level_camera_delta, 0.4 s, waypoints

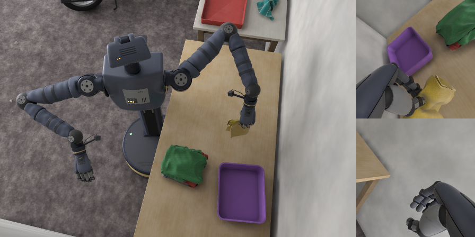R -475 1410 390, 8 95 -30, 26 -31 -92, 20, tips 15 29 124, 21 65 126, 4 65 125, -13 65 121, -27 66 109. L 308 1371 663, 2 99 14, 14 -14 98, 4, tips 17 -33 125, 21 -52 126, 6 -51 127, -13 -48 122, -28 -49 109. Base. Camera 2382, -2 89 45, 100 2 0

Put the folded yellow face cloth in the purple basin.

R500500500500500500501t500499500i500500500m500500500r500500500l500500500 L500500514500500500496t502462482i498523489m499515492r500500500l500500500 B514500500
